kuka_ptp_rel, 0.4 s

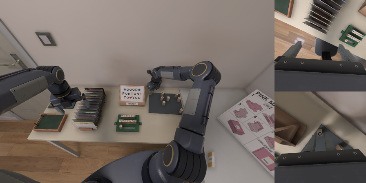R joints 33 53 26 78 -48 47 -7, 581 -342 67, 16 5 -99, 31 -95 0, 25. L joints -23 22 -11 98 -17 66 20, 445 165 276, 0 0 -100, 0 -100 0, 110. Torso joints 527. Base. Camera 46 -27 777, 61 -22 -76, -34 -94 0

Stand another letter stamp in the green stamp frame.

R: PTP_REL {A1 -0.13, A2 2.11, A3 -1.40, A4 -0.34, A5 -0.85, A6 -2.24, A7 1.03}
